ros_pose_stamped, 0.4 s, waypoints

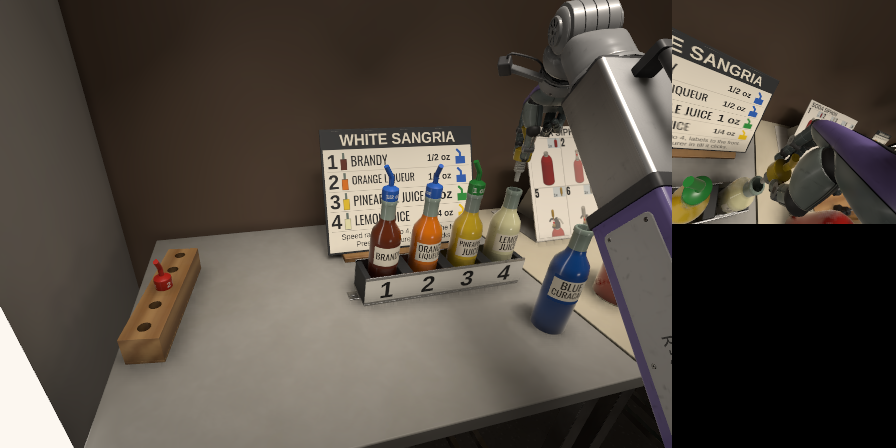R 663 47 285, 0 0 -100, 97 -25 0, 22, tips 14 29 121, 24 65 123, 6 66 122, -8 29 64, -17 31 56. Base. Camera -30 328 466, 88 9 -46, 11 -99 3
pose: {position: {x: 0.6626, y: 0.0475, z: 0.2848}, orientation: {x: 0.789, y: 0.614, z: 0.001, w: 0.001}}
gripper: {position: 0.0215}
thumb: {thumb_x: 0.0145, thumb_y: 0.0290, thumb_z: 0.1214}
index: {index_x: 0.0241, index_y: 0.0654, index_z: 0.1229}
middle: {middle_x: 0.0065, middle_y: 0.0657, middle_z: 0.1220}
ring: {ring_x: -0.0076, ring_y: 0.0287, ring_z: 0.0638}
little: {little_x: -0.0167, little_y: 0.0313, little_z: 0.0562}
base: {forward: 0.0000, left: 0.0000, turn_left: 0.000}

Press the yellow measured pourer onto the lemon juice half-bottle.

pose: {position: {x: 0.6597, y: 0.0466, z: 0.2373}, orientation: {x: 0.789, y: 0.614, z: 0.001, w: 0.001}}
gripper: {position: 0.0066}
thumb: {thumb_x: 0.0174, thumb_y: 0.0505, thumb_z: 0.1139}
index: {index_x: 0.0216, index_y: 0.0519, index_z: 0.1194}
middle: {middle_x: 0.0060, middle_y: 0.0562, middle_z: 0.1190}
ring: {ring_x: -0.0078, ring_y: 0.0288, ring_z: 0.0626}
little: {little_x: -0.0163, little_y: 0.0313, little_z: 0.0571}
